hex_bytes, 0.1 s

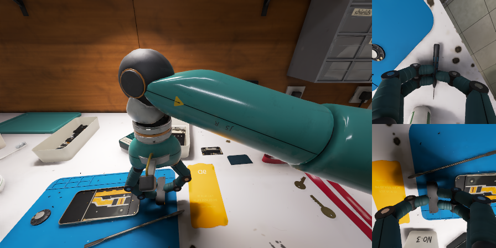R -56 269 191, -2 100 0, -99 -2 -11, 12, tips 0 -17 129, 12 13 130, -12 13 131. L -376 291 95, 1 100 2, -64 2 -77, 2, tips 0 12 130, 12 -8 131, -12 -8 131. Base. Head -1 29. Camera 1048, 0 48 88, 100 0 0

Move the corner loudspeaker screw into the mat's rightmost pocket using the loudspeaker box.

8017FF7F9800800800FFF800800800800800800800800800800800800800800800FFB800800800800800800800800800800800800800800
